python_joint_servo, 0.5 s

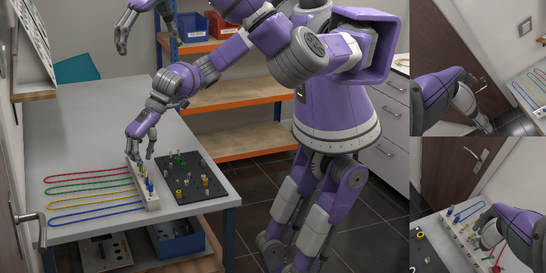R joints 54 26 -51 101 29 -75 33, 511 -49 95, 1 0 -100, 94 34 1, 15, tips 14 32 124, 24 63 126, 6 61 125, -10 41 59. L joints 110 37 -48 85 63 -108 35, 536 209 497, 0 0 -100, -100 0 0, 96, tips 15 12 123, 21 -106 124, 4 -106 125, -13 -107 122. Torso joints 516. Base. Camera 765 1156 773, -31 -84 -45, -94 35 -1
right.servo_j([0.947, 0.460, -0.888, 1.759, 0.503, -1.301, 0.575])
right.gripper.move(0.015)
right.move_thumb(0.014, 0.032, 0.124)
right.move_index(0.024, 0.063, 0.126)
right.move_middle(0.006, 0.061, 0.125)
right.move_ring(-0.010, 0.041, 0.059)
left.servo_j([1.917, 0.640, -0.842, 1.478, 1.099, -1.887, 0.608])
left.gripper.move(0.096)
left.move_thumb(0.015, 0.012, 0.123)
left.move_index(0.021, -0.106, 0.124)
left.move_middle(0.004, -0.106, 0.125)
left.move_ring(-0.013, -0.107, 0.122)
torso.move(0.516)
base.move(0.000, 0.000, 0.000)

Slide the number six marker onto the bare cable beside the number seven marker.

right.servo_j([0.765, 0.333, -0.967, 2.043, 0.037, -1.822, 1.183])
right.gripper.move(0.017)
right.move_thumb(0.015, 0.031, 0.125)
right.move_index(0.024, 0.063, 0.125)
right.move_middle(0.007, 0.062, 0.125)
right.move_ring(-0.010, 0.041, 0.066)
left.servo_j([1.916, 0.640, -0.843, 1.477, 1.098, -1.885, 0.607])
